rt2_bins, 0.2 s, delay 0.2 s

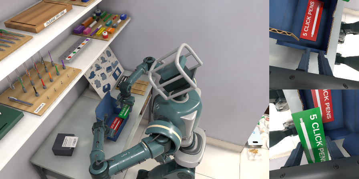R 374 -98 857, 0 1 -100, 100 -1 0, 55. L 400 117 830, 0 -44 -90, -100 1 0, 21. Base. Camera -53 819 1984, 27 -68 -68, -93 -36 -1

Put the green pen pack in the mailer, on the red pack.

0 145 154 121 128 128 128 137 128 128 128 128 128 128 208 128 128 128
